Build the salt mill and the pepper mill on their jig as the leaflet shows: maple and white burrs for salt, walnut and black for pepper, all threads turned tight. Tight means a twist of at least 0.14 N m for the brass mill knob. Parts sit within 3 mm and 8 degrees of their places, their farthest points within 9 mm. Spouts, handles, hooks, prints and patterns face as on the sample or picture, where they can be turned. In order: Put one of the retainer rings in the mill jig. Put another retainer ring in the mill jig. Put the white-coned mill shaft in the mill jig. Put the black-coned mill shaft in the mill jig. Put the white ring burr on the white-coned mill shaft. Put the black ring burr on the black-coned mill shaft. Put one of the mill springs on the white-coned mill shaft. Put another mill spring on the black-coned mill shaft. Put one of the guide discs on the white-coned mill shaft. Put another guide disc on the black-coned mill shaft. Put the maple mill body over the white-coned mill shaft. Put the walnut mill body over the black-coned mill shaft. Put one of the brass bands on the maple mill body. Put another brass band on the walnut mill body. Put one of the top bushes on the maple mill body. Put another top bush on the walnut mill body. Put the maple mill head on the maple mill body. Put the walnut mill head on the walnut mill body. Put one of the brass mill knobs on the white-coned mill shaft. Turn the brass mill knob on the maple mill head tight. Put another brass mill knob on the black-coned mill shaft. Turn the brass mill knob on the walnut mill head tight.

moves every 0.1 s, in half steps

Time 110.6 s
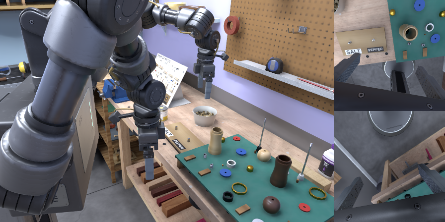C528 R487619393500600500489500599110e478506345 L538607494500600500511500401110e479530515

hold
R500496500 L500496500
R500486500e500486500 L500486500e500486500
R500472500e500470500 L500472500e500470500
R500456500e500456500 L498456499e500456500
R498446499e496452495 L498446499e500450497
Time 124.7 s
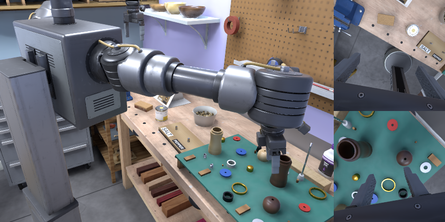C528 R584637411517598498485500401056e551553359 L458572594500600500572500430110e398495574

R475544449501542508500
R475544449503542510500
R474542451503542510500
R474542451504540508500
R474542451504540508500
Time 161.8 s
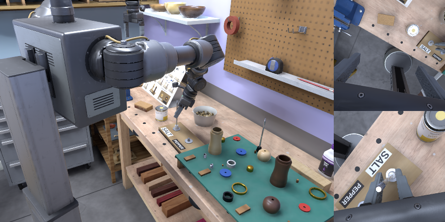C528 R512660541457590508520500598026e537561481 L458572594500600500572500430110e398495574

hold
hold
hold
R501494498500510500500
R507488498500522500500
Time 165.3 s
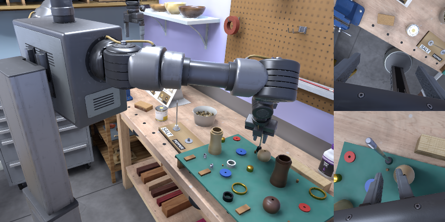C528 R598652473523591535584500445026e566558397 L458572594500600500572500430110e398495574

hold
R503506510500500500497
R510514517
R514522525
R515524526
R517524528
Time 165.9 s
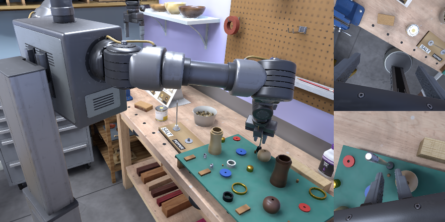C528 R600656477523591535584500445023e566560402 L458572594500600500572500430110e398495574

R517522525
R513518520
R508512516
R505506506
hold
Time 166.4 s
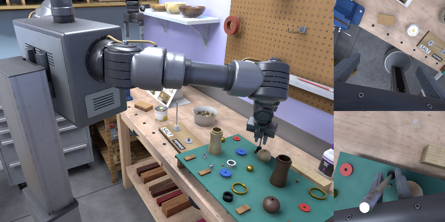C528 R603660482523591535584500445023e567563408 L458572594500600500572500430110e398495574

hold
R500500500
hold
R500500500500500500477
hold
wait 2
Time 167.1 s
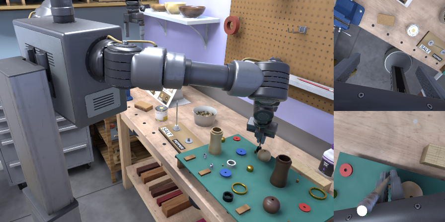C528 R603660482523591535584500445006e566563408 L458572594500600500572500430110e398495574

hold
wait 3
R500484500
R496470502
R474458511500494500500e502470491
R447460521500486500500e503470500
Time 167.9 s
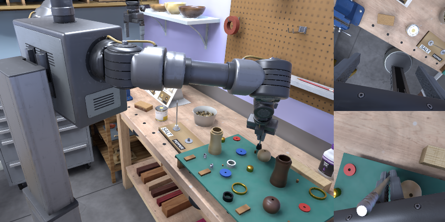C528 R601656482523591536584500446006e567561407 L458572594500600500572500430110e398495574

R421468533500484500500
R399480542500486500500
R390490548500488500500
R386496550499490502500
R388500547499490502500
